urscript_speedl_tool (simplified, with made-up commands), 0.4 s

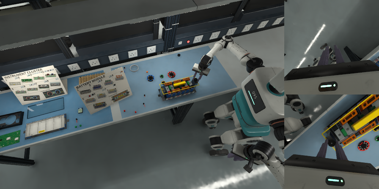R 452 1123 769, 0 100 0, -87 -1 49, 31. L 492 939 100, 0 100 0, -89 0 46, 22. Base. Camera 2004, -3 87 48, 100 3 0

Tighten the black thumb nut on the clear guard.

right: speedl(in_tool([-0.001, -0.001, 0.000, 0.00, -0.01, 1.97]), a=5)
right: rq_move(216)
left: speedl(in_tool([0.000, 0.000, 0.000, 0.00, 0.00, 0.00]), a=5)
left: rq_move(210)
set_base([0.000, 0.000, 0.000])
